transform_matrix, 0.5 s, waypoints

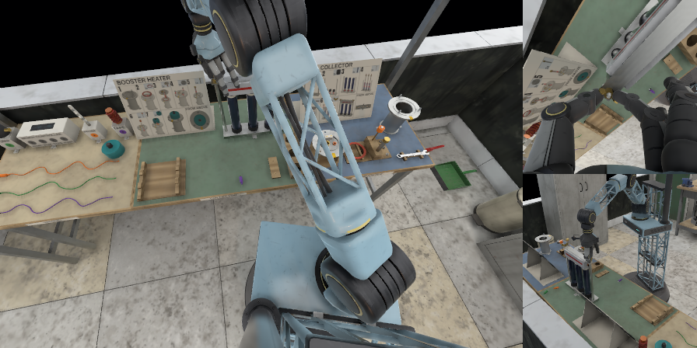R 733 494 1110, 1 -1 -100, -58 -82 0, 14, tips 0 -23 175, 30 97 176, 0 15 178, -30 98 175. Camera 4 211 1687, 47 6 -88, 12 -99 0
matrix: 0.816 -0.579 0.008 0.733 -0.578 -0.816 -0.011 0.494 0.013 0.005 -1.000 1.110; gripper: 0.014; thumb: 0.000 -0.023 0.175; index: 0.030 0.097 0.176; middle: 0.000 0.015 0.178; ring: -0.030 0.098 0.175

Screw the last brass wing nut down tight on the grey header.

matrix: 0.800 -0.599 0.009 0.735 -0.599 -0.800 -0.007 0.495 0.011 0.000 -1.000 1.109; gripper: 0.016; thumb: 0.000 -0.024 0.175; index: 0.030 0.098 0.176; middle: 0.000 0.016 0.178; ring: -0.030 0.100 0.175
